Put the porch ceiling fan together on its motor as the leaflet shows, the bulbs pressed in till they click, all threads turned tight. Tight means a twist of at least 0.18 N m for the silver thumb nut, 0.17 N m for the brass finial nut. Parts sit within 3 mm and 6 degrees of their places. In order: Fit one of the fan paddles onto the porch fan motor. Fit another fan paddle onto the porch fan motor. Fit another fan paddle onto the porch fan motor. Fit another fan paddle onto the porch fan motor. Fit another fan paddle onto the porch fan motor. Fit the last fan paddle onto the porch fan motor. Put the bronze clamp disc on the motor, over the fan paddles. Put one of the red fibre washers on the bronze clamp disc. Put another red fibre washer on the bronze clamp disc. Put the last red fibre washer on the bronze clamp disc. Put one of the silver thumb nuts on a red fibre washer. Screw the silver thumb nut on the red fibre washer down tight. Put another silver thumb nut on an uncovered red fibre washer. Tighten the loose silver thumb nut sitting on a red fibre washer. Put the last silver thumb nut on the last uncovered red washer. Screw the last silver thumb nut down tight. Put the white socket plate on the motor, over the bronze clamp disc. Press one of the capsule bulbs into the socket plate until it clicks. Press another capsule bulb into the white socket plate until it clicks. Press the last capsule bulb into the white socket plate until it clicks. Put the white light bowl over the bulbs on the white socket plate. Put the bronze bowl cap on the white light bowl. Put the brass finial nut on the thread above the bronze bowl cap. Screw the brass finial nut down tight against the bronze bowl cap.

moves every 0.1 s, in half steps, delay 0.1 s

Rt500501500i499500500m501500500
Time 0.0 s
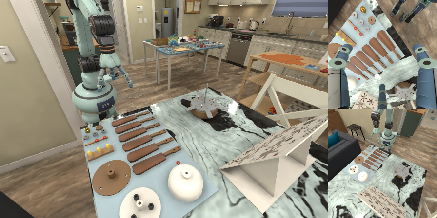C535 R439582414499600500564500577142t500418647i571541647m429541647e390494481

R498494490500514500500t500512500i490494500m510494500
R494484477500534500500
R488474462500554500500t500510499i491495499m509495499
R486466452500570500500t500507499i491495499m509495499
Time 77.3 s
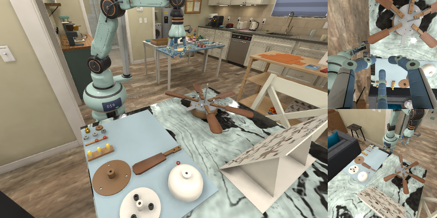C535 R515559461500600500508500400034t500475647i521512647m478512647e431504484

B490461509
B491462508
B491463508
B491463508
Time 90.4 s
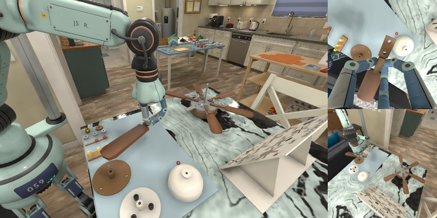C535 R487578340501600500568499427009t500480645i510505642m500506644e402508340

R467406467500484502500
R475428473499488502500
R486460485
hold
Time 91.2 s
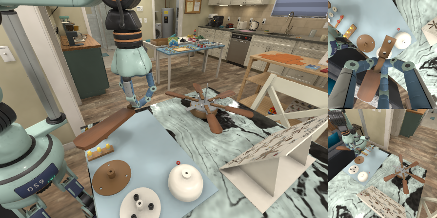C535 R480559334500600500575500434009t500480645i510505642m500506644e394503338

B495502499
B486506496
B476510493
B466513491
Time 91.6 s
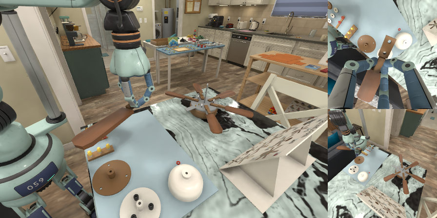C535 R478560335500600500575500434009t500480645i510505642m500506644e392503340

B458517489
B451520488
B445522486
B442524485
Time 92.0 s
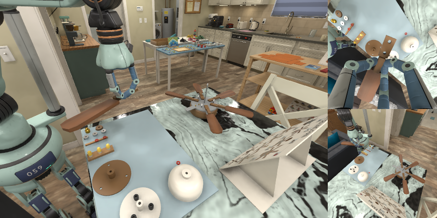C535 R465560348500600500573500431009t500480645i510505642m500506644e381503354

R499498502 B440525484
B440525484
B440525484
B443524485
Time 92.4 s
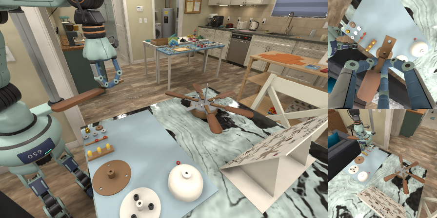C535 R449559366500600500569500428009t500480645i510505642m500506644e365503376

B447521486
B452519487
B460516489
B469513492
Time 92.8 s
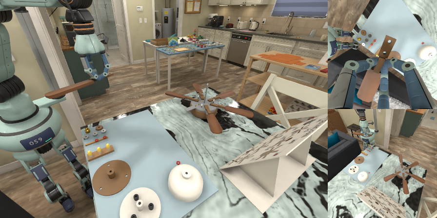C535 R435559382500600500566500425009t500480645i510505642m500506644e351503396

B478509494
B487505496
hold
B499503499
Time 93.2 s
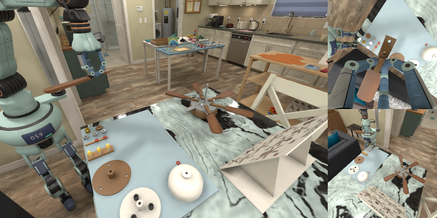C535 R430559388500600500565500424009t500480645i510505642m500506644e345503405

B499508497
B497514495
B495518493
B493522491
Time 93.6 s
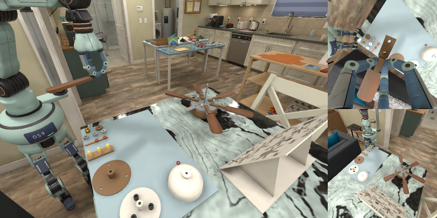C535 R432559390500600500564500423009t500480645i510505642m500506644e347503407

B492526489
B492529488
B492531488
B491534487
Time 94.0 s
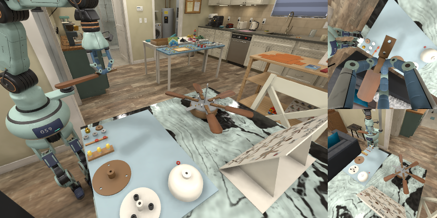C535 R436559397500600500561500421009t500480645i510505642m500506644e351503416

B491535486
B491537485
B491537485
B491537485
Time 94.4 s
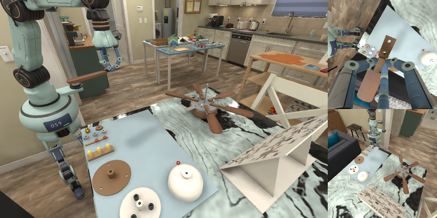C535 R442559406500600500558500418009t500480645i510505642m500506644e358503429

B491535486
B491534486
B491532487
B492529488
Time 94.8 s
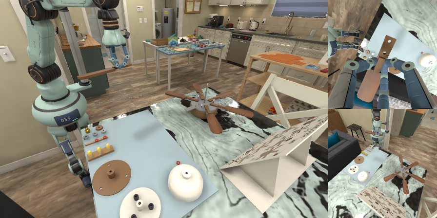C535 R448559414500600500554500416009t500480645i510505642m500506644e366503441

B493526489
B494523491
B495519492
B497515494
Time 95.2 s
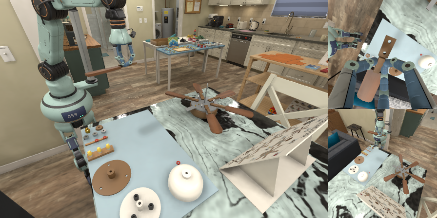C535 R453559420500600500551500414009t500480645i510505642m500506644e372503450

B498510496
B499505498
B499502499
B501503499
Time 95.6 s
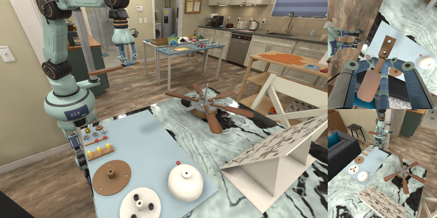C535 R455559422500600500550500414009t500480645i510505642m500506644e375503453

B502507499
B503512498
B504516497
B506520496
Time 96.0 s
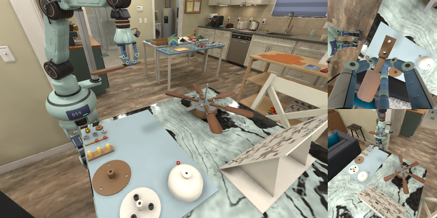C535 R458559423500600500550500413009t500480645i510505642m500506644e377503455

B507523495
B507526494
B508528494
B509530494
